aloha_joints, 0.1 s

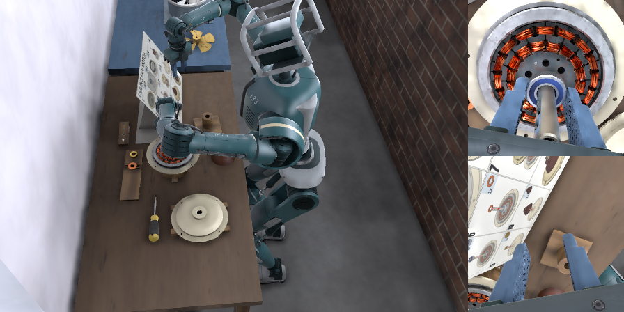R joints 113 60 -105 109 -77 91 -91, 427 -277 230, 1 1 -100, -66 -75 -1, 36. L joints 109 17 -118 101 -73 64 -46, 418 36 128, -1 -2 -100, -85 53 0, 38. Torso joints 349. Base. Camera 158 1118 1371, 1 -64 -76, -100 -6 3
[1.911, 0.296, -2.065, 1.769, -1.281, 1.123, -0.802, 0.35, 1.974, 1.049, -1.830, 1.907, -1.351, 1.582, -1.589, 0.33, 0.349, 0.000, 0.000, 0.000]

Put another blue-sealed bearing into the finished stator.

[1.902, 0.294, -2.071, 1.768, -1.291, 1.114, -0.799, 0.00, 1.973, 1.049, -1.829, 1.907, -1.351, 1.582, -1.589, 0.33, 0.349, 0.000, 0.000, 0.000]
